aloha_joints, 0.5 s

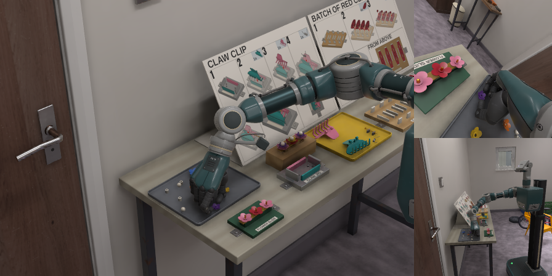R joints 80 21 -97 73 115 -51 -55, 565 72 3, 0 1 -100, -6 100 1, 12, tips 17 28 107, 17 67 108, 7 43 74, -10 40 66, -22 39 59. Torso joints 630. Camera -207 1178 1056, 49 -69 -53, -82 -57 -2
[1.400, 0.366, -1.699, 1.266, 2.006, -0.888, -0.957, 0.12, 0.017, 0.028, 0.107, 0.017, 0.067, 0.108, 0.007, 0.043, 0.074, -0.010, 0.040, 0.066, -0.022, 0.039, 0.059, 0.630]

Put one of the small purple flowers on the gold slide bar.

[1.395, 0.363, -1.698, 1.262, 2.004, -0.886, -0.959, 0.05, 0.018, 0.033, 0.107, 0.018, 0.061, 0.108, 0.007, 0.043, 0.074, -0.010, 0.041, 0.066, -0.022, 0.039, 0.059, 0.630]
